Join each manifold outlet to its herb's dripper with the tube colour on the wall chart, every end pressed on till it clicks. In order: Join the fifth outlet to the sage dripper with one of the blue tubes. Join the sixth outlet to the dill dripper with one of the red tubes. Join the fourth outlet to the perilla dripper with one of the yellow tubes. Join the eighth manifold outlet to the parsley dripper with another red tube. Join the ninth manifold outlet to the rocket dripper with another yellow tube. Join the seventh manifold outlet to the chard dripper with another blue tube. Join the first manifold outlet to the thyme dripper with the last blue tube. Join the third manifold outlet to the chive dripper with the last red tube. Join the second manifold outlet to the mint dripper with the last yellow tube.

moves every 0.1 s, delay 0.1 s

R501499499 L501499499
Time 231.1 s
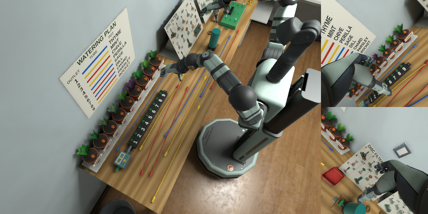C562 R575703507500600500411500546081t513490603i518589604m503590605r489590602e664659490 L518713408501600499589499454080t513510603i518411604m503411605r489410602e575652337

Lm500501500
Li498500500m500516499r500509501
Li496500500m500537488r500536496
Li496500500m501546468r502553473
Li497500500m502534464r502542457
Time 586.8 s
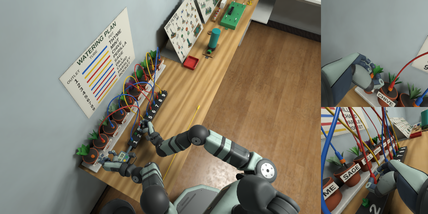C562 R470776367409530527527498596000t518530590i516547592m506538552r491537547e545711326 L438739314453532582588516545010t515477590i514444592m505464562r492466555e500674258

R500507496511500496500i505480484e498521502
R500509496510500496500e499521502
R501511497507500496500e498518501
R501513497
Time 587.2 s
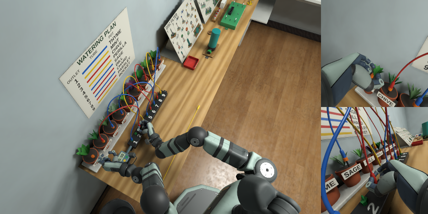C562 R469777366410530531527482595000t519531589i515548591m505538553r491537547e544716326 L438738314453532582588516545010t515477590i514444592m505464562r492466555e500674258

R501514497 L500500500
R501512497t499518489
R501512497499500499500
Rt498519488i505480485
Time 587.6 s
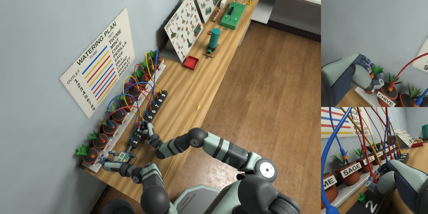C562 R470779367410530532527480594000t520531589i515547591m505538553r491537547e544719326 L438738314453532582588516545010t515477590i514444592m505464562r492466555e500674258

R501511497
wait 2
R501508498
R501505498
R501502499
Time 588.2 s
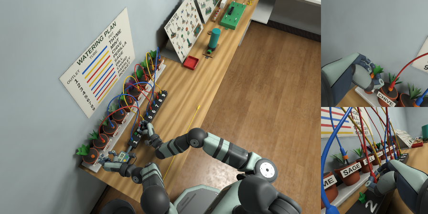C562 R470779367410530532527480594000t520531589i515547591m505538553r491537547e544719326 L438739314453532582588516545010t515477590i514444592m505464562r492466555e499675258

R501499499
R501498499
R501497500
R501497500
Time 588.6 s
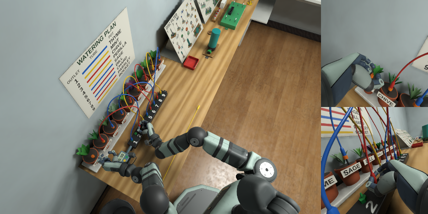C562 R470778366410532531526481595000t519531589i515548591m505538553r491537547e544718326 L437739314453532582588516545010t515477590i514444592m505464562r492466555e500674258

Rt499515490i504483488m500500499
Ri504483489
Rt500518489i504482487
Rt500515491i503485490
Rt500505497i501494497 L501500498498501500500
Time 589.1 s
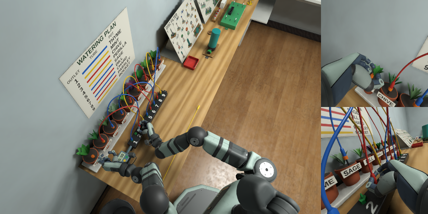C562 R470778367410531531526481595000t518530590i515547591m506538552r491537547e545717326 L437739314453532582588516545010t515477590i514444592m505464562r492466555e500674258

Rt500499500i499500500 L501501497496502500500
R501499499i500501500 L501502496495502500500
R503499499 L501503496493503500500
R508498497t500500499i500501500 L501503495491504500500
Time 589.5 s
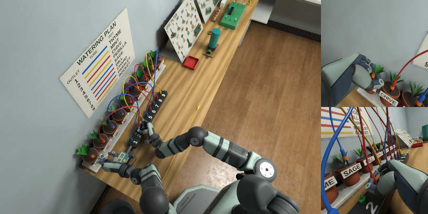C562 R470778367410531531526481594003t518528590i515549592m506538552r491537547e545717327 L437740313455537581589519541010t515477590i514444592m505464562r492466555e500673256

R515497496t501498499i500502499 L501503493489505500500
R522496494500500499500t499493501i499507499m500499503r500499502 L501504492487506500500
R527494495500499498500t497495501m500498506r500499504 L501504493487506501500
R527492498501497494500t497498501i499504500m500498506r500499504 L501505493486506500500
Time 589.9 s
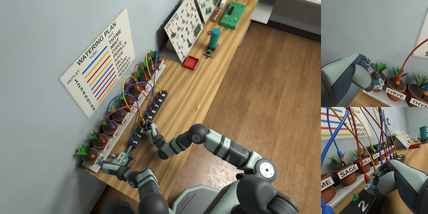C562 R476777365411532531526481595009t518524590i515554591m506537554r491536548e546715329 L437742310461550577592525531010t515477590i514444592m505464562r492466555e499670252

R526492502502496489500t498500500m500500505r500499505 L501505493486506500500
R526491505503494486500t499500500m500501504r500499504 L501505493486506500500
R527490506503493484500t499500500m500501503r500499504 L501505493487506500500
R528490506503493484500 L501505493487506500500
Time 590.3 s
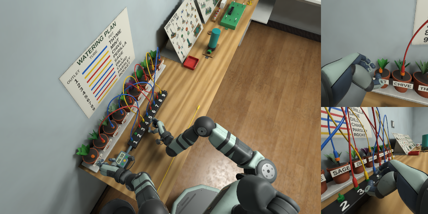C562 R487774366415545526515474595010t515523590i514556591m506536561r491535554e551705333 L437745307467565569594530517010t515477590i514444592m505464562r492466555e499667247

R526490505503493484500m500500501 L501504493486506500500
R523491504503493483500 L501505493486506500500
R521492502503493483500 L500505493486506500500
R519493500503492484500 L500505493486506500500
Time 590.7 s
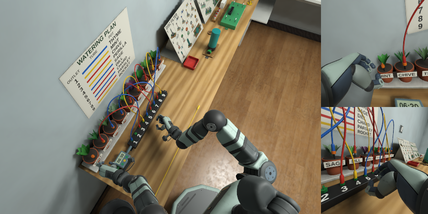C562 R497770368425563521499468595010t515523590i514556591m506536562r491534555e559689333 L438747304473577557595531503010t515477590i514444592m505464562r492466555e500664243

R517493499503492484500 L500505493487506501500
R515494498504492484500 L501505493487506501500
R513494497504491484500 L501505493487506500500
R513494497504491484500 L501505493486506500500
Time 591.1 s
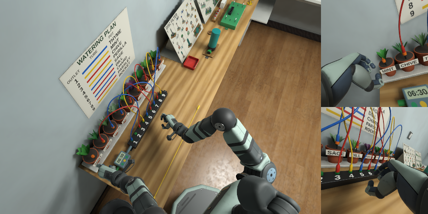C562 R504769368440578517481466592010t515523590i514556591m506536562r491534555e564679329 L438750301477587543594531488010t515477590i514444592m505464562r492466555e500663242

R514494497504491485500 L501506493486505500500
R514495497503492485500 L501505494486505500500
R513495497503492484500 L501505494487506500500
R513495497504492484500 L501506494487506500500
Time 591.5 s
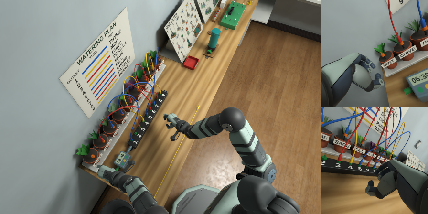C562 R510767367457589514462467587010t515523590i514556591m506536562r491534555e570671326 L438753298480594527593527475010t515477590i514444592m505464562r492466555e502663242

R513495496504491484500 L500506493486506500500
R513496496504491484500 L500506494486506500500
R513495497504492485500 L501506494486506500500
R513495497504492485500 L501506494487506500500
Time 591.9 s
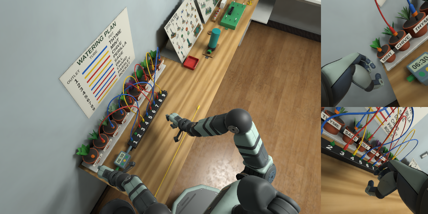C562 R516765366476596516445473579010t515523590i514556591m506536562r491534555e573666322 L438756295482598509590520462010t515477590i514444592m505464562r492466555e503663244

R513496496504492484500 L501506493487506501500
R513496496504492484500 L501506493487506501500
R513496497504492484500 L501506494486506500500
R513496497503492485500 L501506494487505500500
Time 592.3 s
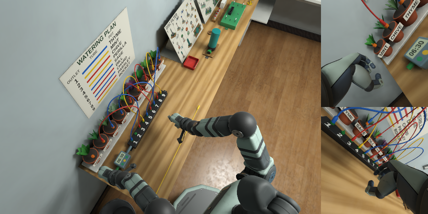C562 R522764365496598520431483570010t515523590i514556591m506536562r491534555e575663317 L438759292481598492586512451010t515477590i514444592m505464562r492466555e504664247

R513496497503492485500 L501506494488505500500
R512496497503493486500 L501505495490504500500
R509496497503494489500 L501504496491504500500
R507497497502495492500 L501503496493503500500
